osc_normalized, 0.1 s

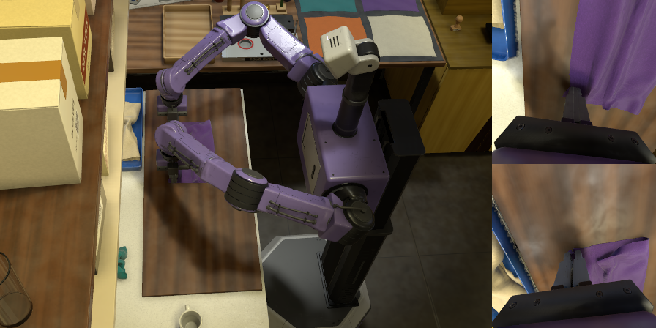R 516 -287 14, 0 0 -100, -100 2 0, 7. L 522 -75 14, 1 0 -100, -100 2 -1, 0. Base. Camera 494 979 1540, -11 -58 -81, -99 10 6

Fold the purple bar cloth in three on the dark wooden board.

[0.000, 0.000, 0.000, 0.000, 0.000, 0.000, 0.86, 0.000, 0.000, 0.019, 0.000, 0.006, 0.000, 0.68, 0.000, 0.000, 0.000]
